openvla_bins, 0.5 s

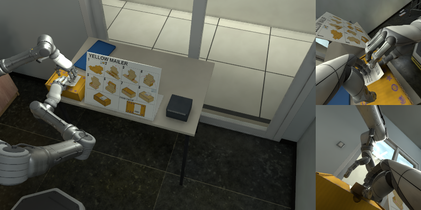R -521 -124 1615, 31 -37 87, 20 -87 -45, 19, tips 15 32 134, 25 67 135, 7 67 135, -11 67 131. L -536 -163 1657, -22 54 81, -94 -34 -2, 58, tips 12 -13 134, 25 -86 135, 7 -87 135, -12 -89 131. Base. Camera 2090, -1 -61 -79

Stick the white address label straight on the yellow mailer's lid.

127 130 126 128 128 128 8 128 129 128 128 128 128 128 128 128 128 128 128 128 128 128 128 128 128 165 128 128 128 128 127 128 128 126 128 128 128 128 128 128 128
